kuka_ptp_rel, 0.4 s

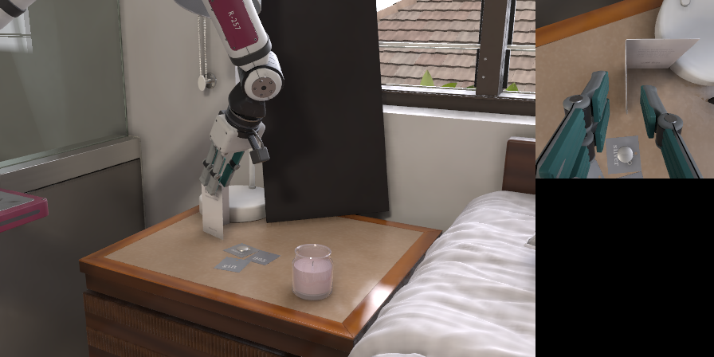R joints 61 50 32 106 10 40 -116, 779 -189 124, 17 50 -85, 94 -33 0, 28. Torso joints 278. Camera -110 -819 434, 83 49 -27, 50 -86 0

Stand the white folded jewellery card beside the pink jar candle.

PTP_REL {A1 -1.75, A2 2.89, A3 -0.43, A4 0.79, A5 -0.44, A6 -4.42, A7 0.14}
GRIP(22.0)
